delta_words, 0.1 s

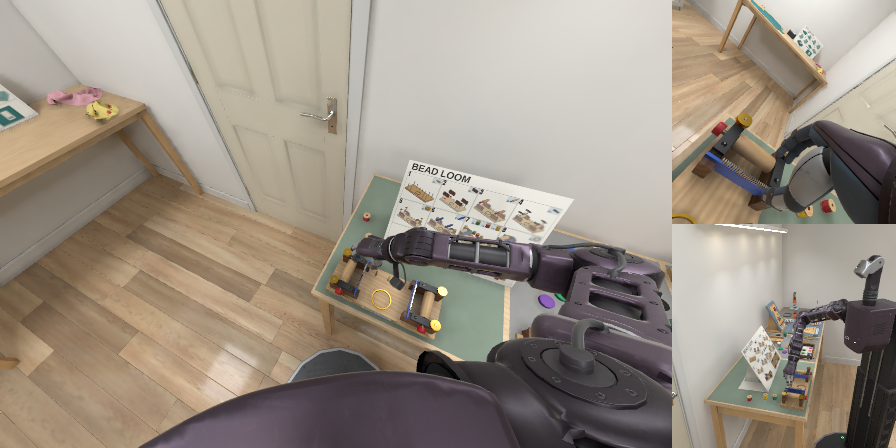R 80 579 274, -3 100 5, -85 -5 52, 38, tips 13 14 105, 20 65 105, 5 65 106, -9 34 52, -18 34 48. Base. Head -8 55. Camera 698, 0 82 57, 100 0 0

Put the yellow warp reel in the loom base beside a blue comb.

R right 12 up 5 away 51 tipnear 1 cw 8 open 1t500500500i500500500m500500500r500500502l501500500 B500500500 E499500
